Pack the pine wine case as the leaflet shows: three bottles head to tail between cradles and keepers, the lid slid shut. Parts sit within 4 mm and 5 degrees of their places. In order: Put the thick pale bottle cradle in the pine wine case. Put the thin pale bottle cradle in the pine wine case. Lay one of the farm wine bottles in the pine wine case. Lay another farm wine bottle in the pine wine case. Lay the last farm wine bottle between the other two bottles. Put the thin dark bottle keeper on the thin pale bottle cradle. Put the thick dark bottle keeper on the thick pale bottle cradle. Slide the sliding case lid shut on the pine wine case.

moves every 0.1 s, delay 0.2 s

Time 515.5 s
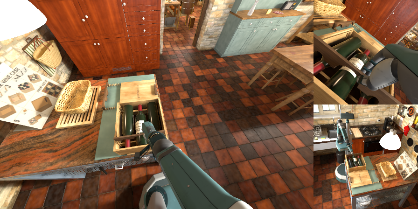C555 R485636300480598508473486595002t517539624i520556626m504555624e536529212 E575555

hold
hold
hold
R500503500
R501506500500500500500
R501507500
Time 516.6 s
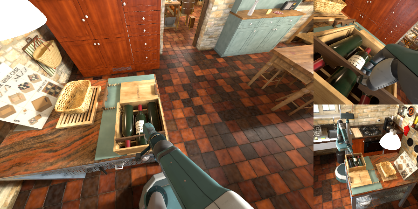C555 R486641300480598508473486595002t517539624i520556626m504555624e535530216 E575555

R501500500
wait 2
R501499498
R501498496
R501498496
R501500497
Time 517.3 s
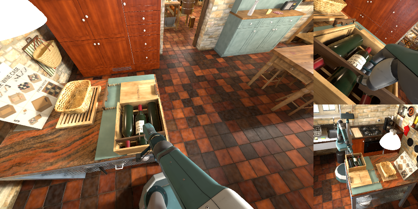C555 R486641300480598508473486595002t517539624i520556626m504555624e535530215 E575555

R501500500
R500500503
R500500505
R500501505
R500501501
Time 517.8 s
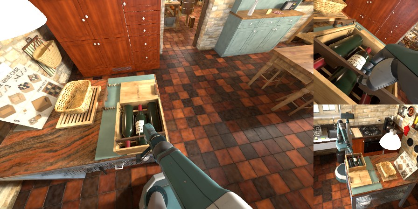C555 R486641300480598508473486595002t517538624i520556626m504555624e535530216 E575555

R501501497
hold
hold
hold
R501496500
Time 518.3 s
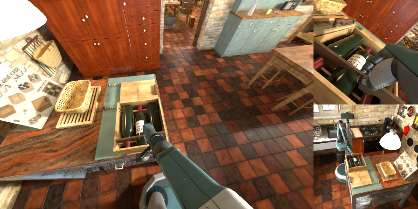C555 R486641300480598508473486595002t517539624i520556626m504555624e535530216 E575555

R501491500
R500489500
R500491500
R500494501
R500498500
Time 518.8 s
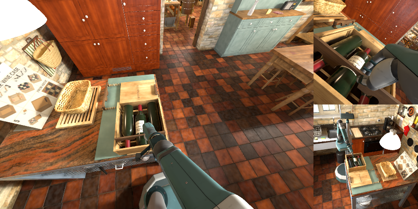C555 R486638300480598508473486595002t517539624i520557626m504555625e536529213 E575555

hold
hold
R500497500
R500493500
R500491500
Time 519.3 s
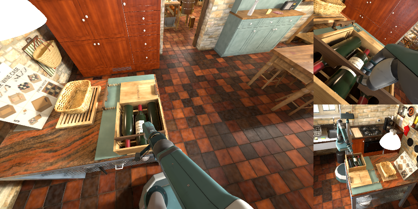C555 R486637300480598508473486595002t517539624i520556626m504555625e536529212 E575555

R500490500
R500491500
R500493500
R500495500
hold
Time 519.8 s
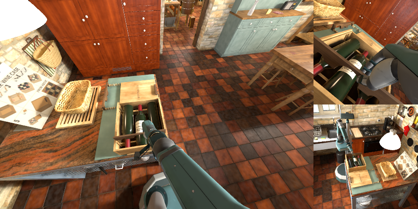C555 R486632300480598508473486595002t517539624i520557626m504555625e538529209 E575555

hold
hold
B504500500
B512500500
R501500500 B519500500
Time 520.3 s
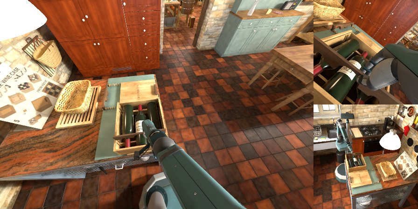C555 R486632300480598508473486595002t517539624i520557626m504555625e539528209 E575555

R502500500 B518500500
hold
hold
hold
hold
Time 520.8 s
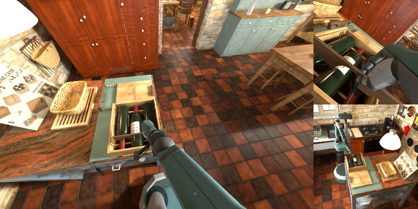C555 R486632300480598508473486595002t517539624i520557626m504555625e538529209 E575555

hold
hold
hold
hold
hold
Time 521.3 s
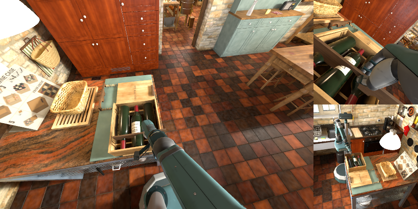C555 R486632300480598508473486595002t517539624i520557626m504555625e538529209 E575555

hold
R496501498500500501500
R493502497500500502500
R490502497500499502500
R489502497500499502500
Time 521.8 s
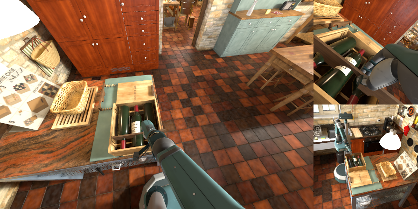C555 R484632300478597508473486595002t517539624i520557626m504555625e538529209 E575555

R490503497500500502500
R491503497499500502500
R494501497
R498500498500500501500
hold
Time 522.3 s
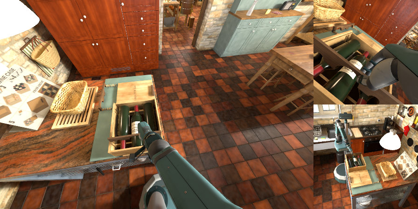C555 R480633298475597507473486595002t517539624i520557626m504555625e537529211 E575555

hold
R499502501
R499505501
R500506500
R500506499
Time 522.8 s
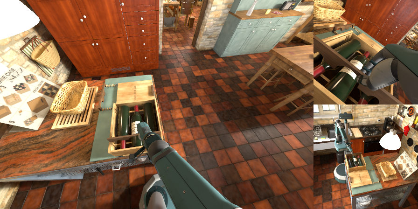C555 R479635299475597507473486595002t517539624i520557626m504555625e536529212 E575555

R500506499
R500505500
hold
R500501500
hold
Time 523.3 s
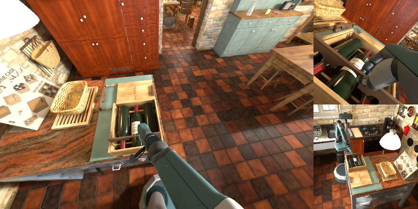C555 R479637298475597507473486595002t517539624i520556626m504555625e535529214 E575555

hold
R500499500
R501499499
R501500499
R500502500
hold
R500500500
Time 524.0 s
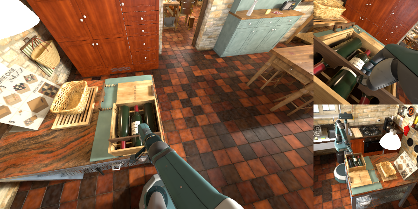C555 R480637298475597507473486595002t517539624i520557626m504555625e535529214 E575555

hold
hold
R500504500
R500507500
R500508500
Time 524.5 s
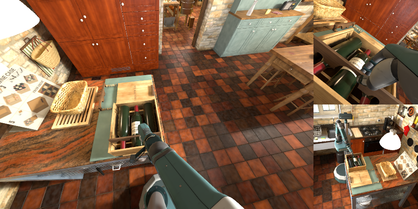C555 R480638298475597507473486595002t517539624i520557626m504555625e534530215 E575555

R500508499
hold
R500501500
hold
hold
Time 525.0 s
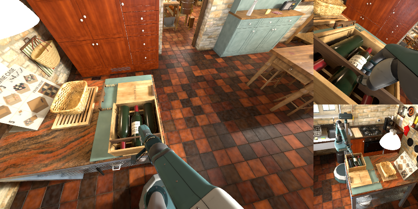C555 R480641298475597507473486595002t517539624i520557626m504555625e533530217 E575555

R500506500
R500512500
R500516500
R500517500
R500514500
